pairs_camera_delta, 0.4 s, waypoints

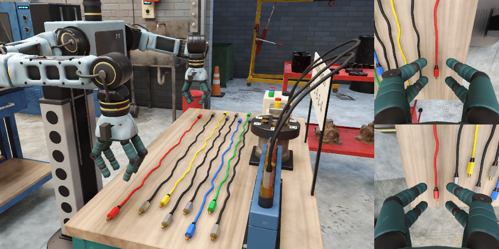R -148 100 672, 1 94 35, 95 10 -29, 31, tips 18 -23 131, 19 24 131, -19 24 131, -19 -24 131. L 37 -98 1218, 1 94 34, -95 -10 29, 31, tips 19 23 131, 19 -23 131, -19 -23 131, -19 24 131. Base. Camera 417, 0 -94 -34

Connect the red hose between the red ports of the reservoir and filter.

R: position x=+0 y=+36 z=+18 rotation rx=+0.0 ry=+0.5 rz=-0.2 grip=-23 thumb thumb_x=+0 thumb_y=+10 thumb_z=+0 index index_x=+0 index_y=-11 index_z=+0 middle middle_x=+0 middle_y=-11 middle_z=+0 ring ring_x=+0 ring_y=+10 ring_z=+0 | L: position x=+5 y=+36 z=+18 rotation rx=+0.3 ry=-0.4 rz=-0.1 grip=-31 thumb thumb_x=+0 thumb_y=-12 thumb_z=-2 index index_x=+0 index_y=+15 index_z=-3 middle middle_x=+0 middle_y=+15 middle_z=-3 ring ring_x=+0 ring_y=-15 ring_z=-3 | base forward=+0 left=+0 turn_left=+0.0
